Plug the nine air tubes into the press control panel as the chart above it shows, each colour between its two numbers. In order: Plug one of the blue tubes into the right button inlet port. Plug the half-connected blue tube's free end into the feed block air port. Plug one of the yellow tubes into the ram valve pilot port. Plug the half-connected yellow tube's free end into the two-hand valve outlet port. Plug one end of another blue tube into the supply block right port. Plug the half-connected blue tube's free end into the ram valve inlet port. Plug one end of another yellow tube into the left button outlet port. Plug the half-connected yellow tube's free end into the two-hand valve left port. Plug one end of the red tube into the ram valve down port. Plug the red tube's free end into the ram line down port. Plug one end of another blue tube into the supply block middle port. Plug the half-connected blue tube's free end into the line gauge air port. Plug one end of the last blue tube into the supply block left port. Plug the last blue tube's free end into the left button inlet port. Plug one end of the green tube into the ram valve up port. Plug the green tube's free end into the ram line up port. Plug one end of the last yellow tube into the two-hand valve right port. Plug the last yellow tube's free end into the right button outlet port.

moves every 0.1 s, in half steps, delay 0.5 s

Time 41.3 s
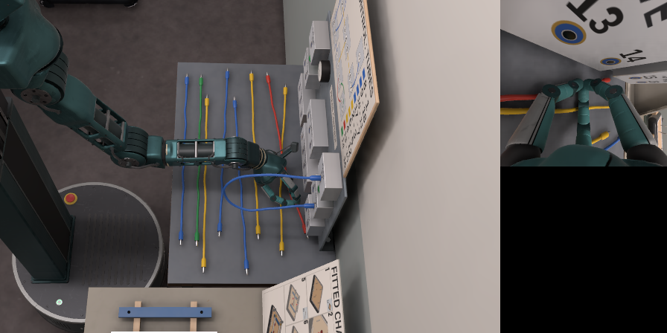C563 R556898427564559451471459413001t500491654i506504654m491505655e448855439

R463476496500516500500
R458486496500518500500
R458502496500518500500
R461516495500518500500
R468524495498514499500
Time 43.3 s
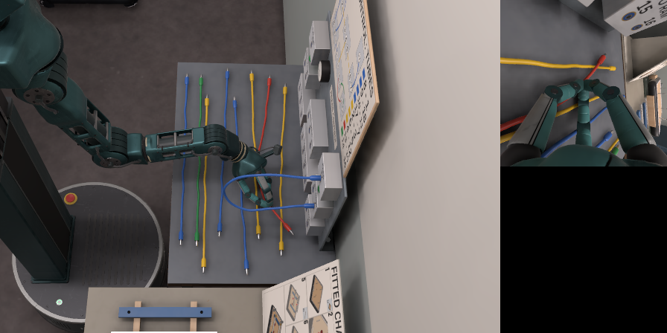C563 R538898425549559436449460424000t500494654i504503654m494503654e435860441

R502504501500544500500
R502516501500538500500
R502526501500532500500
R502530501500520500500
R500530500500510500500
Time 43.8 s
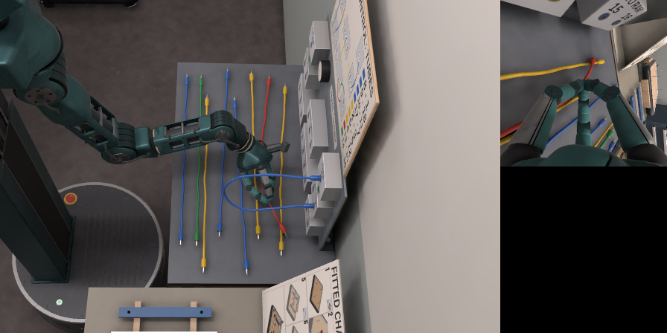C563 R538891425535559427434460436000t500494654i504503654m494503654e441857444

R498522499500504500500
R499512502
hold
R500504500
hold
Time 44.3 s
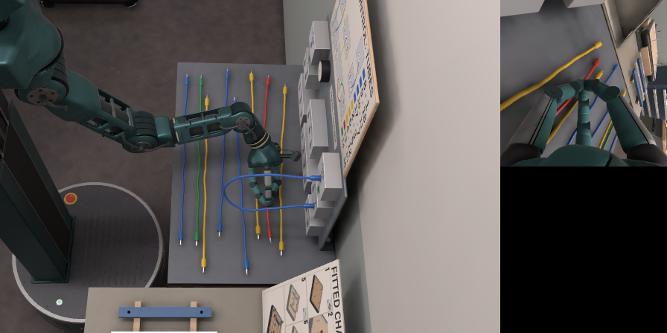C563 R537896425509559419417459461000t500494654i505503654m494503654e454851449

hold
hold
Rt500535473i460477458m540477458
Rt500523483i472484474m528484474
Rt500500495i497498492m504498492
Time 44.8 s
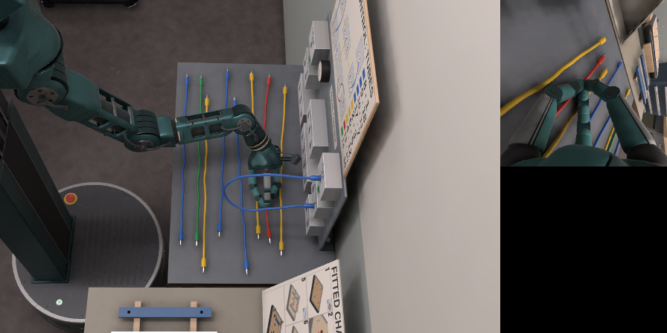C563 R537898425508559419417459462000t500494654i505503654m494503654e454850449

Rt500484499i514508498m487507498
Rt500483500i515508500m485509500
Rt500485501m482510502
Rm483510503
Rt500493501m484509503
Rt500494502m485508504
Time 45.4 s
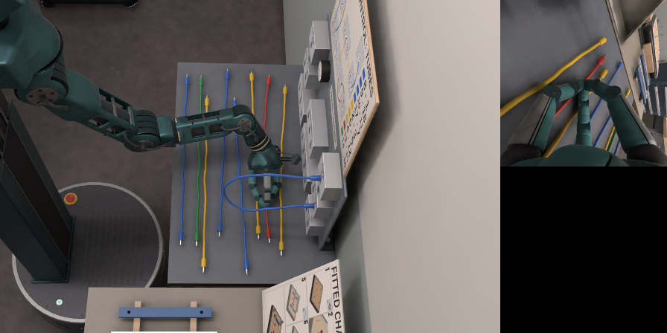C563 R537898425508559419417459462000t500493653i505503652m494503653e454851449

Rm486508504
R495510501
R495508501t500495502m487508504
R496504500t500496502
R496498500m488507504
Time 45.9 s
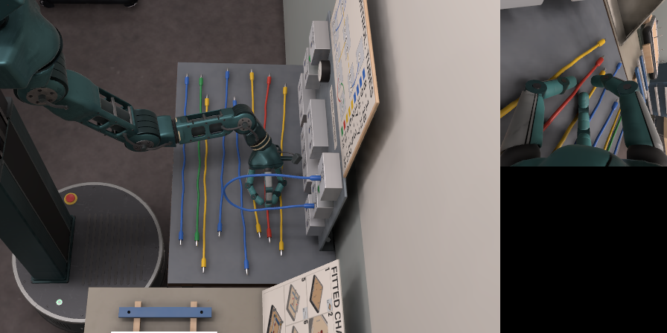C563 R538897425509558419417460462026t500478651i520511652m484509650e454850449

R495490497500498500500m490506503
R499478490500490500500t500502500m494504502
R502472480500482500500t500504499m499501500
R504470470500474500500m507496498
R509472461500468500500m509495498
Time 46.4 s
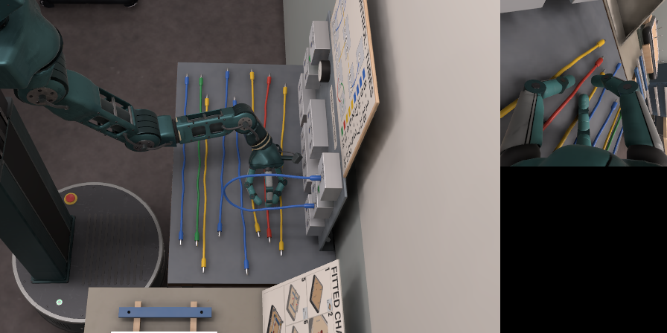C563 R538897425508559419417459462033t500474653i520511652m477513653e454850449

R513476454500464500500m508495498
R514482453500464500500
R515490451500464500500
R514498453500466500500
R514506457498470499500
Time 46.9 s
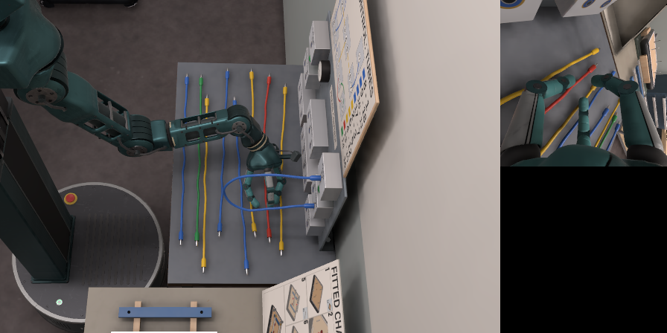C563 R538891421518559421423459451036t500476653i520511652m472516654e449854446

R513512466498474499500
R509516477500482500500
R505512487500490500500
R503506495
R501502498
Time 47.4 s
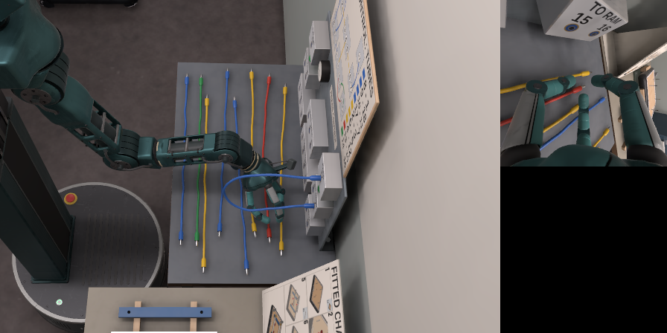C563 R543887409543560432443460429030t500477653i520511652m479512653e443857437

hold
hold
R502498501504494505500t500497500i503502500m497501500
R503498502509488508500t500496500i504502500m497502500
R503496499512484512500
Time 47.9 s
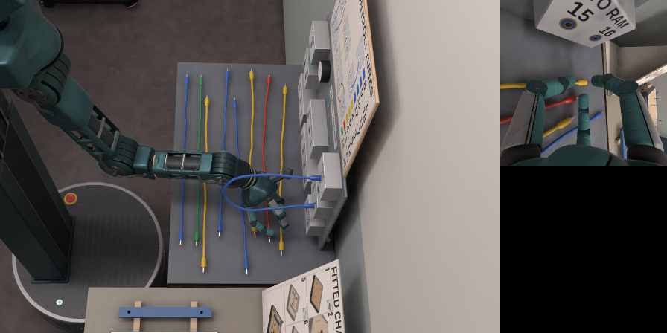C563 R545890403553559439454459421030t500477652i520511652m480512653e442857434

R502496497512482514500
R502494497513482513500
R502496497510486511500
R502498497506494506500
hold
hold
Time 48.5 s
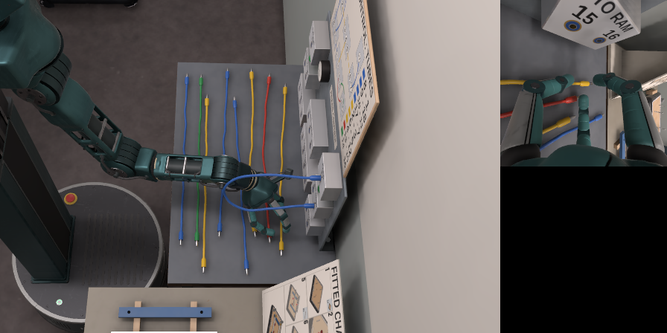C563 R546890404554566448464462415037t500473653i523513652m477513653e445856431

hold
R505506496
R511514493
R517522491
R517526491498502499500
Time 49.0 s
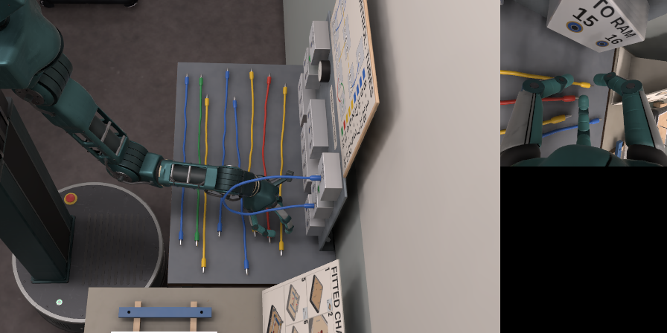C563 R546890403553573456473466410038t500473653i524514653m477514653e448854429

R513524494
R509518496
R505512499
R503508499
hold
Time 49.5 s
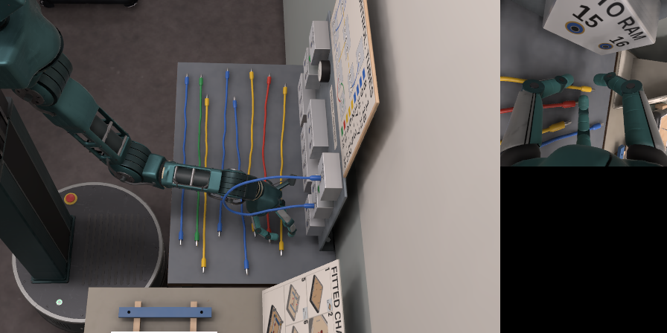C563 R549893402553572456473466410038t500473653i524514653m477514653e449853428

R499504502
hold
hold
hold
hold
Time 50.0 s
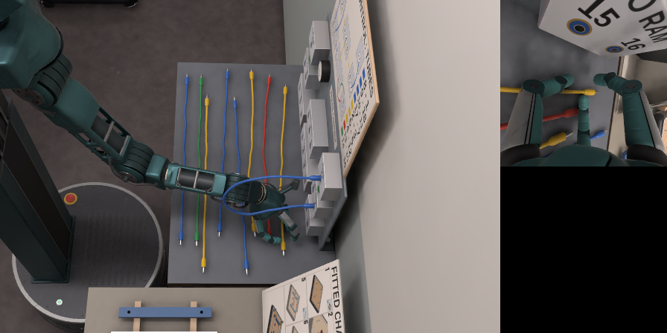C563 R551897401553572455472465411037t500473652i524514653m477513652e451852428

Rm499501500
hold
hold
hold
Rt500499500
hold
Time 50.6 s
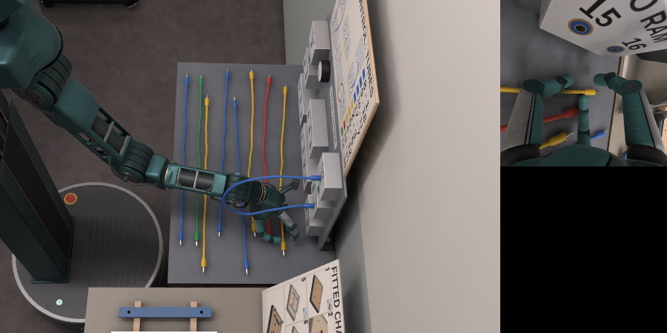C563 R551897401553572455472465411037t500473652i524514653m477513652e451852428

hold
hold
Rt500501501i498499500m501500501
R497504501t500504500i496497500m503498500
R495506501t500505500m504498500
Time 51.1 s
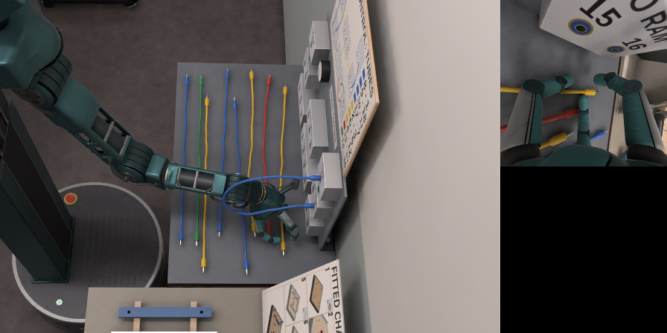C563 R551897401553572455472465411037t500473652i524514653m477513652e451852428

R495506501t500505500i495497500m505497500
R496506502t500505500i495497500m504498500
R496506502t500505500i495497500m504498500
R497506505t500505500i495497500m504498500
R498506503t500505500i495497500m503498500
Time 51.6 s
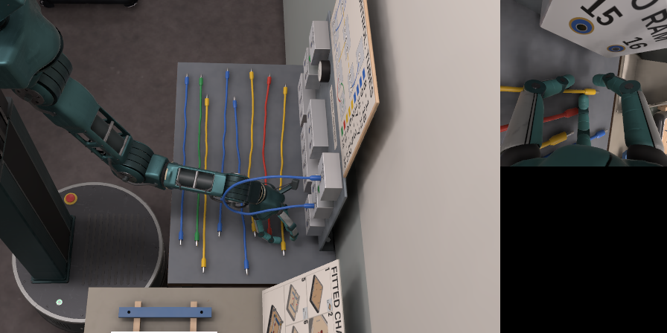C563 R550897401553572455472465411032t500476652i521512653m479512652e451852428

R496506502t500505500i495497500m503498501
R496506502t500505500i495497500m503498501
R495506504t500505500i495497500m503498501
R495506504t500506500i495497500m504497500
Rt500506499i495497499m505497499
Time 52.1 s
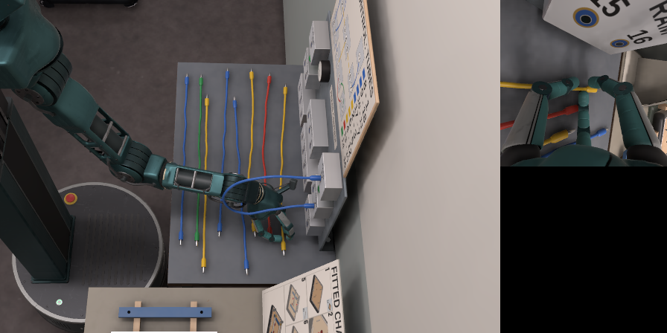C563 R549898401553572455472465411014t500484652i513508653m487508652e450853428

R496506502t500507499i495497499m506497499
R496504502t500502499i495497500m506496499
R493500503i495497500m507496499
R487496506497498498500i495497499m508495498
R482490515493498496500t500509496i490494494m511494494
